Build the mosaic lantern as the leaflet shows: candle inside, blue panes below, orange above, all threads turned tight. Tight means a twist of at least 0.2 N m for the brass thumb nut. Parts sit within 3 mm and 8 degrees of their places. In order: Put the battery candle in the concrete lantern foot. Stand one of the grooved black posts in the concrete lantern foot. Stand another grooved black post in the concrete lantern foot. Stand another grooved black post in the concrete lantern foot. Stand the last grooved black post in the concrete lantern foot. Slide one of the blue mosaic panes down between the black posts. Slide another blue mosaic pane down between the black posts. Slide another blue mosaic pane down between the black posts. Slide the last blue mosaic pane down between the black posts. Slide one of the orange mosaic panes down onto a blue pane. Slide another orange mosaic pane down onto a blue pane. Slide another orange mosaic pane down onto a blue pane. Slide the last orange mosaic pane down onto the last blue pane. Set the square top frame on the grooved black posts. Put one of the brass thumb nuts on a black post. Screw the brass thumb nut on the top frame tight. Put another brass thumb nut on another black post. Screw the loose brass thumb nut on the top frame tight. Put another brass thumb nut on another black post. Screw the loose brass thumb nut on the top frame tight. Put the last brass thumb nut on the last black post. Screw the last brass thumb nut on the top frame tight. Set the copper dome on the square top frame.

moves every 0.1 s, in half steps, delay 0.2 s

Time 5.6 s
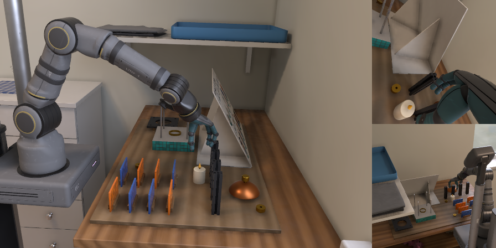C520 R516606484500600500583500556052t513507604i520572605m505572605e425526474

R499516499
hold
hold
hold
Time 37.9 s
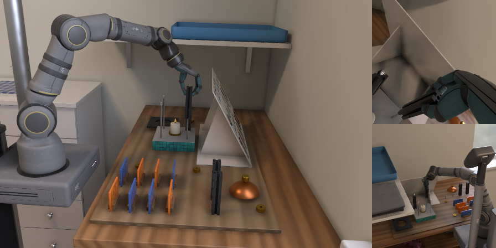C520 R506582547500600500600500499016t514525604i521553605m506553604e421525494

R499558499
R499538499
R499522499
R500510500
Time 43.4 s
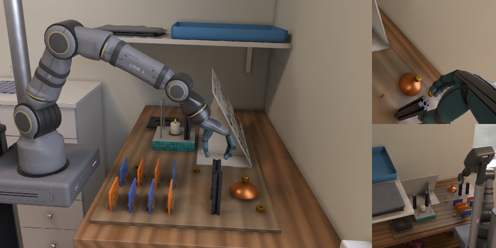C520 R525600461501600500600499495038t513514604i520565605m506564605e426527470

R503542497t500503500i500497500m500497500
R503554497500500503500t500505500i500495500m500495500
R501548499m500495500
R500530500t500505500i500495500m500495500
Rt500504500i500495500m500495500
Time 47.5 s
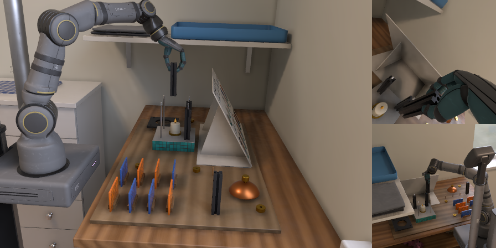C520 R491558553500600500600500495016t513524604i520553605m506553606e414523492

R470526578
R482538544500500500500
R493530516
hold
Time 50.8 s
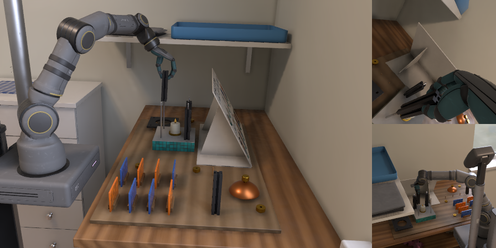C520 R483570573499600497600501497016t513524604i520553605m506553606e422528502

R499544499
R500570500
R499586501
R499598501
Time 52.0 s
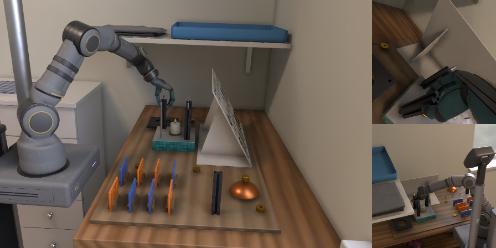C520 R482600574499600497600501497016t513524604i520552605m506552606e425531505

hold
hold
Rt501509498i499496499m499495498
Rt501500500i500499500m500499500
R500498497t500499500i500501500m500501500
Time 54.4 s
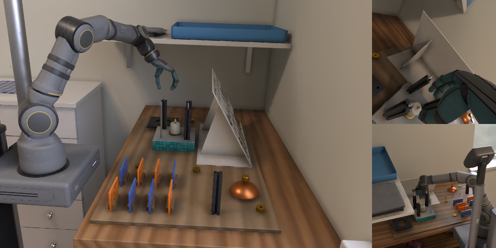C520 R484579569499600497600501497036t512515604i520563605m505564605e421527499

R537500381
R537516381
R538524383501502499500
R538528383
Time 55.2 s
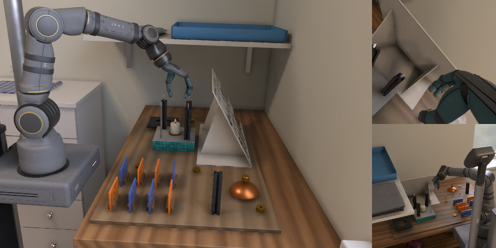C520 R497578528500600498600500497038t512514604i521564605m505564605e405520486

R537530384
R537530384503502500500
R537530384
R537530384
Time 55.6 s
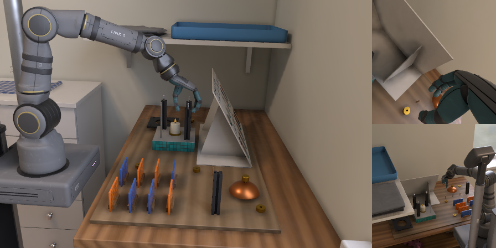C520 R504584506500600498600500497038t512514604i521564605m505564605e405520484

R537530384
R537530384
R537530384
R537530384
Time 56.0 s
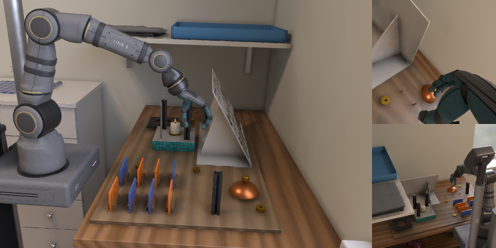C520 R511589485499600499600501496038t512514604i521564605m505564605e410521480

R537530384
R537530384501500499500
R534530390
R530524408
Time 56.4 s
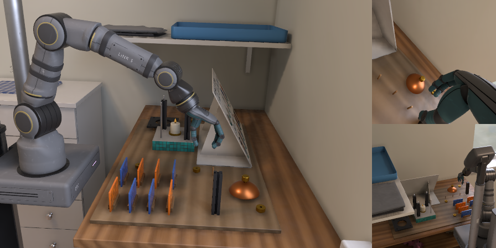C520 R518595463499600499600501496038t512514604i521564605m505564605e419524474

R521518431
R513510462
hold
R501500499
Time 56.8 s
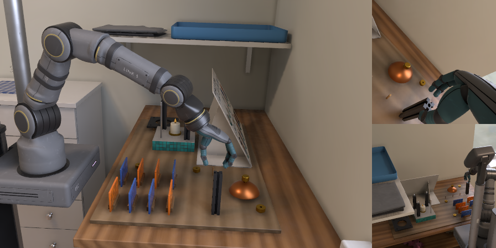C520 R524600445500600500600500496038t512514604i521564605m505564605e426529465

R500500500
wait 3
R500500503
hold
hold
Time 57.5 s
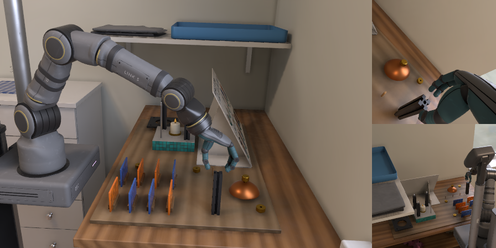C520 R524601443500600500600500496038t512514604i521564605m505564605e427530464

hold
R503522500
R504542499t500503500i499497500m500498500
R504554499t500505500i499495500m500495500
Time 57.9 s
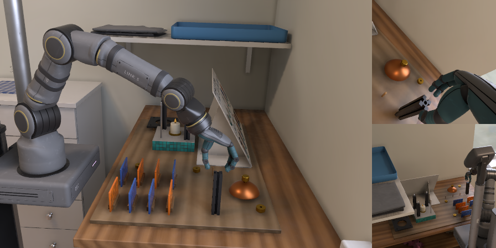C520 R524601444500600500600500496038t512514604i521564605m505564605e427530464

R503546497i500495500
R500530500t500504500i500496500m500496500
Rt500504500i500496500m500496500
Ri500496500m500496500
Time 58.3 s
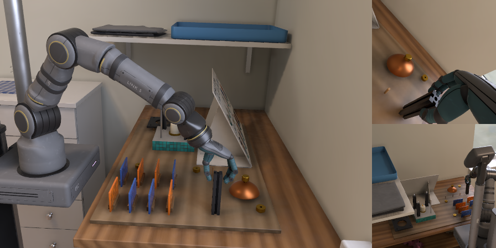C520 R525610443500600500600500496029t512518604i520559605m505560605e430532462

Rt500503500i500496500m500496500
Rt500503500i500496500m500496500
Rt500504500i500495500m500496500
Rt500501500i500501500m500495500
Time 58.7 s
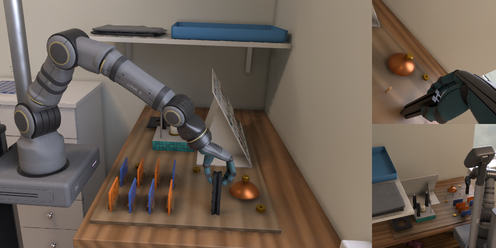C520 R525611444500600500600500496021t513522604i520555605m505556605e430532462

Rt501505499i500498499m500498499
Rt501512497i499495498m500496498
Rt502517494i499491497m500494496
Rt501511497i499494499m500496498
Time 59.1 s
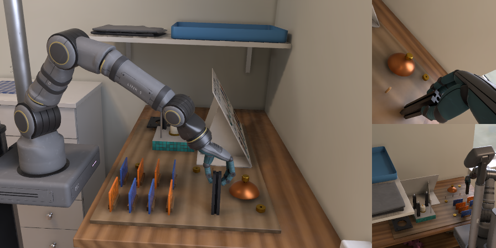C520 R525610444500600500600500496019t513523604i520554605m505554605e430532462

R501494499t501511497i499493498m500495498
R501474499
R500448500
R499416504
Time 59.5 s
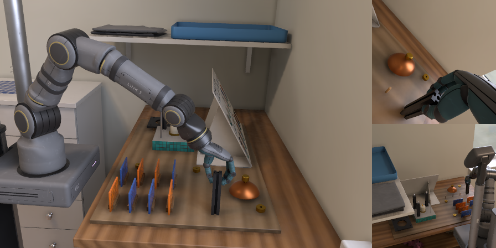C520 R525610443500600500600500496017t513524604i520554605m505554605e430532462

R496394510t501512497m500494498
R490382524t501514496i499492498
R483382540t501516495m499493497
R473392564i499491497
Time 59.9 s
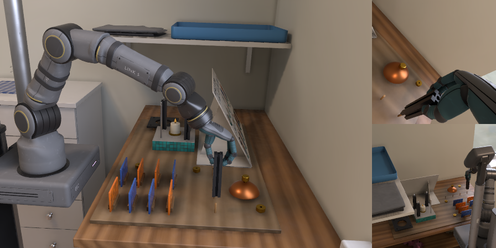C520 R525594445500600500600500496017t513524604i520553605m506553605e427529465

R466408582
R460430599
R456446609
R453460615
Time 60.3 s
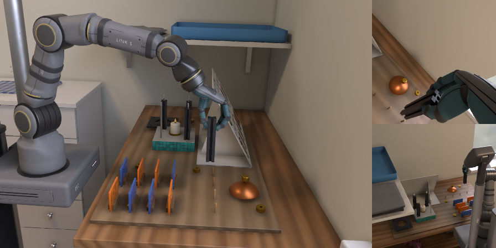C520 R519575457500600500600500496016t512524604i521553605m505553605e418524472

R452468616
R453472617
R453472617
R452472619
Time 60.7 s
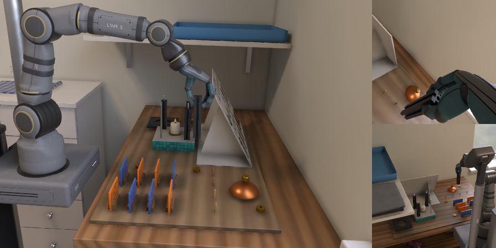C520 R510568479500600500600500496016t512524604i521553605m505553605e407520480

R452472619
R453472617
R453474617
R453472617
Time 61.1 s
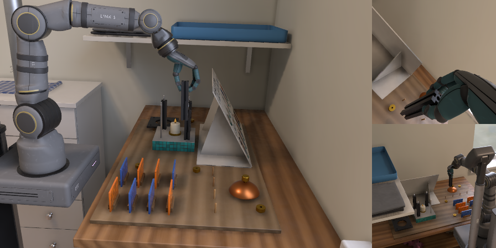C520 R501563501500600500600500496016t512524604i521553605m505553605e399519484

R453472617
R453476617
R453482617
R453494617
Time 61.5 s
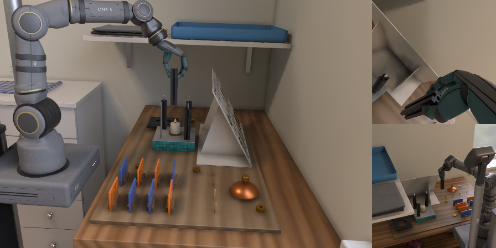C520 R492558524500600500600500496016t512524604i521553605m505553605e396519486

R455508610
R468528583t503517495
R479540550
R492532520
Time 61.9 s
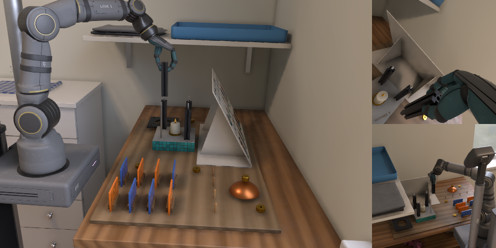C520 R483558545500600500600500496016t512524604i521553605m505553605e401520488

hold
R501502499
hold
hold
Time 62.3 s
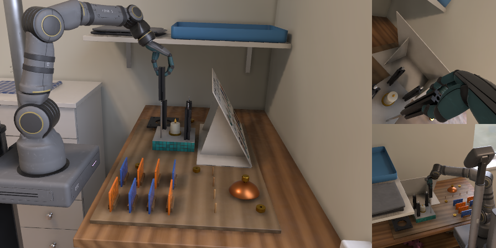C520 R481563550500600500600500496016t513525604i521553605m505553605e404520488

hold
hold
R501498496
hold
R501498496
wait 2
R501506496503498503500
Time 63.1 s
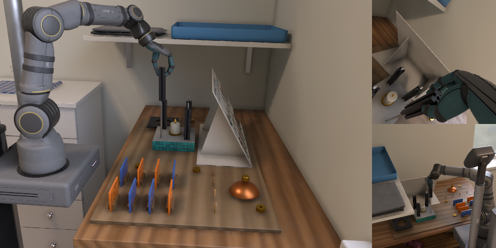C520 R482563549500600500600500496016t513525604i521553605m505553605e404520488

R500512494504496504500
R499516493
R499514496
hold
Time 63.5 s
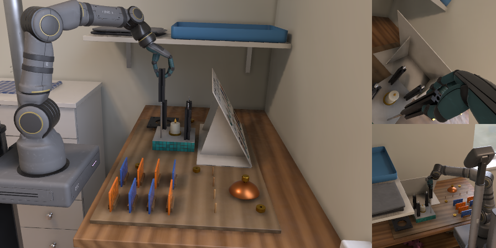C520 R481565549498600502600502497016t513525604i521553605m505553605e403520488

hold
hold
R507504493
R510510490
R510520490
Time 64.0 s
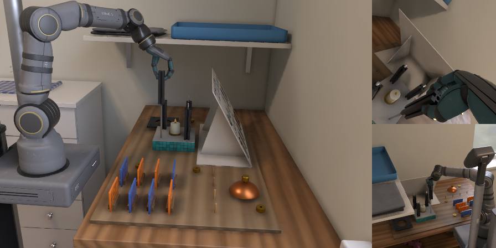C520 R481566549498600502600502497016t513525604i521553605m505553605e403520488

R503524494
R500518497
R500508497
hold
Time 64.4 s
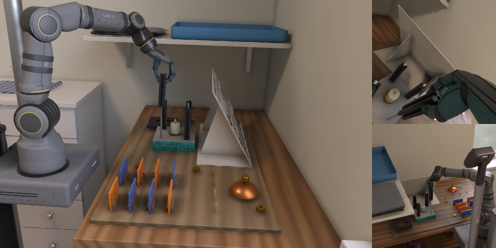C520 R482569548498600502600502497016t513525604i521553605m505553605e403520488

hold
R501498499
R501502499
R500520500
R500544500
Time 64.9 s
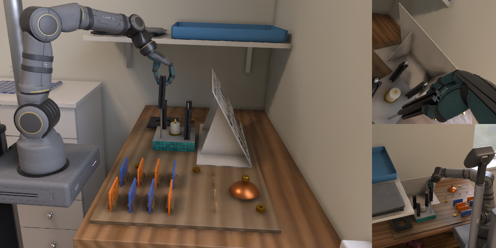C520 R482571548498600502600502497016t513525604i521553605m505553605e403520488

R499570501
R500588500
R500598500t501517494i498491497m500494498
R500596500e535506499
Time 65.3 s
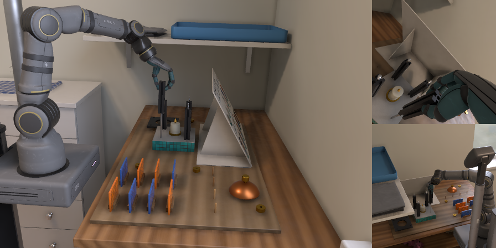C520 R482577548498600502600502498016t513524604i521553605m505553604e404520488

R500580500e535508499
R499560499e530506499
R499538499
R500524497
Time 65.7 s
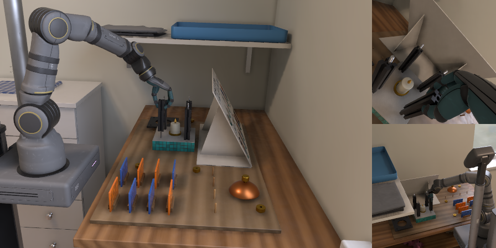C520 R481595549498600502600502497016t513524604i520553605m505553604e410521488

R501512499
hold
hold
hold
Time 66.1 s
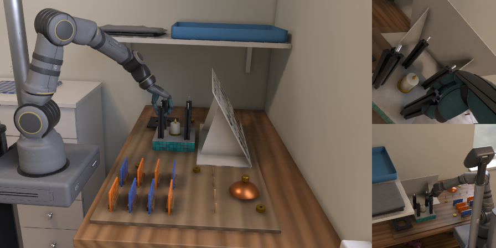C520 R481601549498600502600502497016t513525604i520553605m505553605e413522488

Rt501509498i499495499m500497499
Rt501500500i500499500m500499500
Rt500499500i500501500m500501500
Rt500499500i500502500m500502500
Rt500499500i500503500m500503500
Rt500498500i500503500m500503500
Rt500492500i500507500m500508500
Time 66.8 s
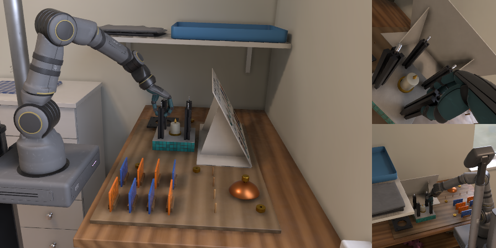C520 R481601549498600502600502497020t513522604i520555605m505555605e413522488

Ri500507500
Rt500495500
hold
Rm500501500
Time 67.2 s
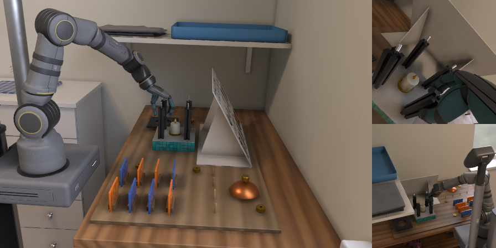C520 R481601549498600502600502497034t513516604i520562605m505562605e413522488

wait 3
R500476497
R500452497
R501426493
R501412484
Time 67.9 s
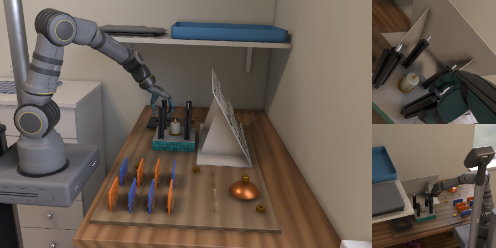C520 R481600549498600502600502497036t513515604i520563605m505563605e412521488

R499414456
R496430425
R493460400
R491490387
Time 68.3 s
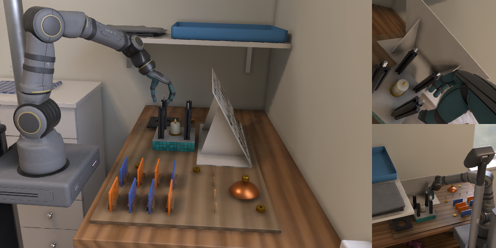C520 R481585546498600502600502498036t513515604i520563605m505563605e403520488

R493512383
R494522387
R496526411
R496528436
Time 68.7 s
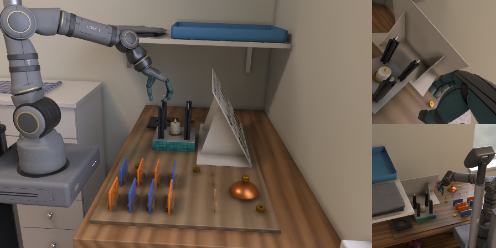C520 R480581526498600502600502498036t513515604i520563605m505563605e386520488

R499520465
hold
hold
hold
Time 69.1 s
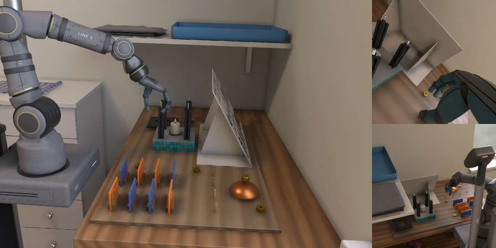C520 R479586513498600502600502498036t513515604i520563605m505563605e381521487

hold
hold
B499503500
B495512500
B490525500
